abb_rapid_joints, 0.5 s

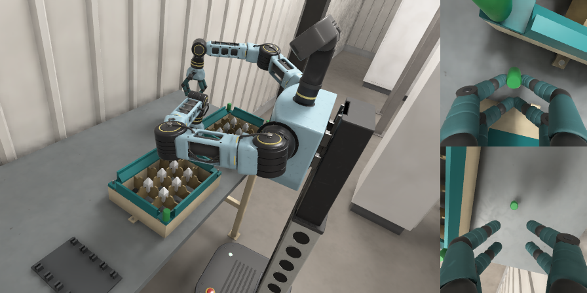R joints 105 42 -110 71 104 -85 14, 574 -291 151, 0 0 -100, 98 20 0, 36, tips 19 -26 131, 19 26 131, -19 27 131, -19 -26 131. L joints 78 12 -90 92 -102 88 -88, 421 -30 47, 0 0 -100, -98 -22 0, 15, tips 18 16 130, 19 -15 131, -19 -5 126, -19 5 127. Torso joints 705. Base. Camera -1 844 760, 26 -78 -57, -89 -43 17
T_ROB_R: MoveAbsJ [105.4,42.1,-109.7,70.8,103.8,-85.0,14.4], vmax, fine, tool0;
T_ROB_R: g_MoveTo 36.4;
T_ROB_R: Set_thumb [18.9,-26.2,131.0];
T_ROB_R: Set_index [18.6,26.4,131.2];
T_ROB_R: Set_middle [-18.6,26.5,130.7];
T_ROB_R: Set_ring [-18.6,-26.4,130.7];
T_ROB_L: MoveAbsJ [77.5,12.0,-89.6,91.8,-102.3,88.0,-87.5], vmax, fine, tool0;
T_ROB_L: g_MoveTo 15.0;
T_ROB_L: Set_thumb [18.4,15.7,129.7];
T_ROB_L: Set_index [18.6,-15.5,130.5];
T_ROB_L: Set_middle [-18.6,-5.0,126.3];
T_ROB_L: Set_ring [-18.6,5.0,126.5];
Set_torso [705.1];
Set_base [0.0,0.0,0.0];

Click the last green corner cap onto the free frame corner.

T_ROB_R: MoveAbsJ [105.4,42.0,-109.7,70.8,103.8,-85.0,14.5], vmax, fine, tool0;
T_ROB_R: Set_thumb [18.9,-26.3,131.0];
T_ROB_R: Set_index [18.6,26.5,130.4];
T_ROB_R: Set_middle [-18.6,26.6,130.7];
T_ROB_R: Set_ring [-18.6,-26.5,130.7];
T_ROB_L: MoveAbsJ [86.3,17.6,-81.3,97.2,-92.6,97.8,-89.0], vmax, fine, tool0;
T_ROB_L: g_MoveTo 0.5;
T_ROB_L: Set_thumb [18.4,-9.8,117.1];
T_ROB_L: Set_index [18.6,22.5,106.6];
T_ROB_L: Set_middle [-18.6,19.6,109.0];
T_ROB_L: Set_ring [-18.6,-20.8,108.7];
